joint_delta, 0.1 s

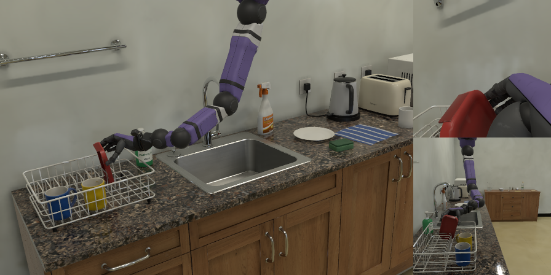R joints -14 22 60 60 -9 62, 633 -100 179, 84 -19 -52, -2 -95 32, 92, tips 15 -9 122, 20 100 120, 4 97 123, -12 92 119, -28 92 103. Torso joints 511. Base. Camera 1083 1483 786, -47 -82 -34, -86 51 -6

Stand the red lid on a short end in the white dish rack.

R487516438516551520485t502548497i500474503m500481500r500500500l500500500
